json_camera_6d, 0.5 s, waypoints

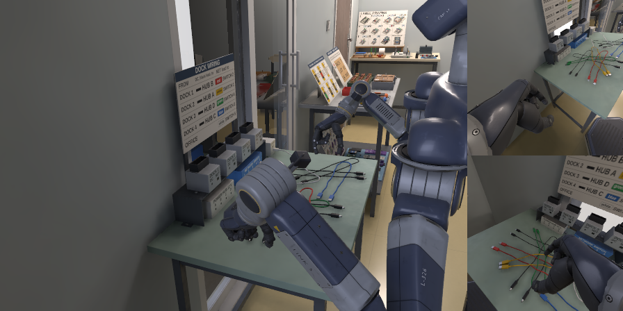R 320 -17 1313, -2 100 -6, -99 -1 15, 42, tips 15 6 124, 15 81 126, 6 44 74, -10 40 66, -21 39 60. L 54 162 757, 34 75 57, 64 26 -72, 14, tips 15 -26 124, 16 -68 126, 6 -43 74, -10 -41 66, -21 -39 59. Base. Camera 714, -6 -92 -38
{"right": {"position": [0.320, -0.017, 1.313], "rotation": [-0.151, -0.064, -0.987, -0.988, -0.007, 0.151], "gripper": 0.042, "thumb": [0.015, 0.006, 0.124], "index": [0.015, 0.081, 0.126], "middle": [0.006, 0.044, 0.074], "ring": [-0.010, 0.040, 0.066], "little": [-0.021, 0.039, 0.060]}, "left": {"position": [0.054, 0.162, 0.757], "rotation": [0.689, -0.609, 0.392, 0.642, 0.262, -0.721], "gripper": 0.014, "thumb": [0.015, -0.026, 0.124], "index": [0.016, -0.068, 0.126], "middle": [0.006, -0.043, 0.074], "ring": [-0.010, -0.041, 0.066], "little": [-0.021, -0.039, 0.059]}, "base": [0.000, 0.000, 0.000]}

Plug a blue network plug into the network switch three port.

{"right": {"position": [0.337, 0.063, 1.432], "rotation": [-0.375, -0.202, -0.905, -0.907, -0.121, 0.403], "gripper": 0.019, "thumb": [0.015, 0.022, 0.125], "index": [0.015, 0.067, 0.125], "middle": [0.006, 0.044, 0.074], "ring": [-0.010, 0.040, 0.067], "little": [-0.021, 0.039, 0.060]}, "left": {"position": [0.053, 0.163, 0.756], "rotation": [0.691, -0.607, 0.392, 0.640, 0.262, -0.723], "gripper": 0.014, "thumb": [0.015, -0.027, 0.124], "index": [0.015, -0.068, 0.126], "middle": [0.006, -0.043, 0.074], "ring": [-0.010, -0.041, 0.065], "little": [-0.021, -0.039, 0.059]}, "base": [0.000, 0.001, 0.000]}
